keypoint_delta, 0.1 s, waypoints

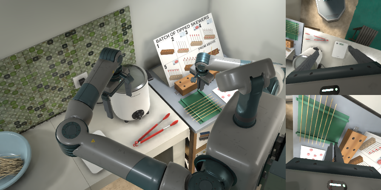R 214 1449 1364, 2 98 22, -70 -14 70, 7. L -182 1107 971, 0 100 0, -53 0 -85, 128. Base. Camera 1518, -6 74 68, 100 8 0

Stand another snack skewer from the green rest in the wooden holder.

R513514497463502435464506448 L500500500500501500500501500 B500500500
